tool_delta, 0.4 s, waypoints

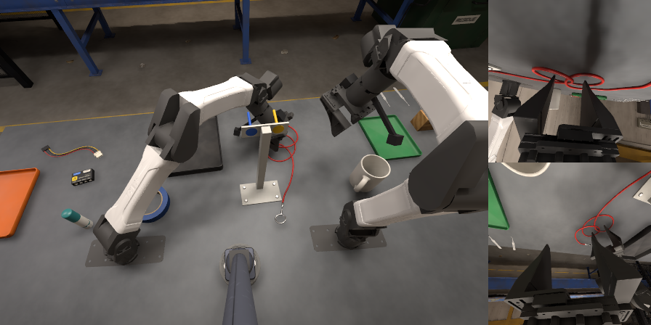R 278 465 420, -18 94 28, -81 2 -58, 75. L 114 615 479, 64 72 -25, 35 0 93, 50. Camera 632, 0 84 55, 100 0 0

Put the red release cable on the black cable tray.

R500500500500500500500 L501500504500500500468
